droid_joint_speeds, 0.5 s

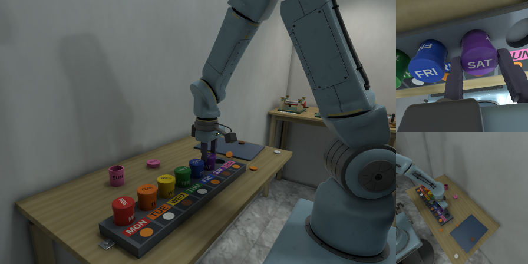R joints -29 22 -33 129 10 39 -29, 435 11 67, 1 -2 -100, 0 -100 2, 41. Torso joints 483. Base. Camera 73 585 343, 54 -79 -28, -82 -57 3

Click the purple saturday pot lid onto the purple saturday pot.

[-0.07, -0.09, -0.07, -0.03, -0.14, 0.12, 0.07, 0.56, 0.000, 0.000, 0.000, 0.000]
